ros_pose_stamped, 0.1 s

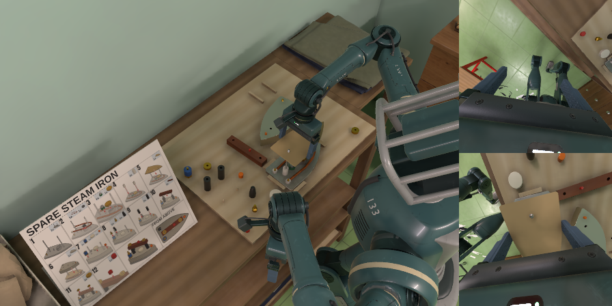R 347 -245 144, 4 7 -100, 89 -46 0, 99. L 299 186 266, 0 0 -100, 0 -100 0, 110. Base. Camera 245 739 1361, 18 -58 -79, -95 -31 0
right_pose: {position: {x: 0.3475, y: -0.2448, z: 0.1444}, orientation: {x: -0.853, y: -0.520, z: -0.036, w: 0.019}}
right_gripper: {position: 0.0989}
left_pose: {position: {x: 0.2995, y: 0.1865, z: 0.2656}, orientation: {x: -1.000, y: -0.001, z: 0.000, w: 0.000}}
left_gripper: {position: 0.1100}
base: {forward: 0.0000, left: 0.0000, turn_left: 0.000}

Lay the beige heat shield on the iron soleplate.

right_pose: {position: {x: 0.3478, y: -0.2457, z: 0.1404}, orientation: {x: -0.854, y: -0.519, z: -0.036, w: 0.019}}
right_gripper: {position: 0.0869}
